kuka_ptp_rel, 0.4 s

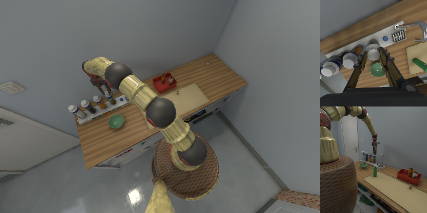R joints -21 53 17 52 0 59 -139, 764 279 226, 0 -1 -100, -34 -94 1, 40. Torso joints 402. Base. Camera 40 165 1054, 41 -23 -88, -48 -88 1

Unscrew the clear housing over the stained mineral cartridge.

PTP_REL {A1 0.02, A2 0.20, A3 -0.15, A4 -0.20, A5 0.14, A6 0.33, A7 -24.94}
GRIP(51.8)
